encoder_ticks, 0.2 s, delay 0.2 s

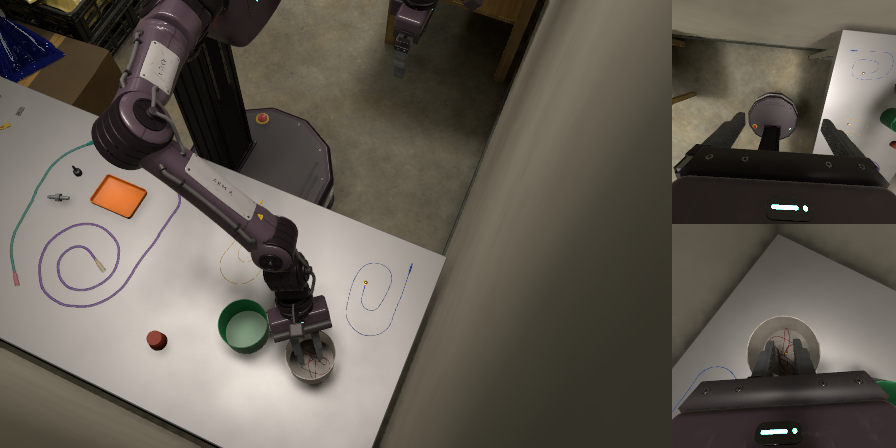R joints -47 116 6 88 -32 -13 -20, 507 -613 69, 38 -41 -83, -78 -63 -4, 26. L joints 153 -12 -135 80 -34 70 -167, 474 -75 371, 0 0 -100, 0 -100 0, 110. Torso joints 698. Camera 647 -817 1208, -17 39 -91, 91 41 1
1517,3364,2111,3052,1681,1903,1824,26,3790,1915,513,2959,1666,2839,151,110,698

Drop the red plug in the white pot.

1555,3364,2101,3059,1651,1923,1820,26,3790,1915,513,2959,1666,2839,151,110,698
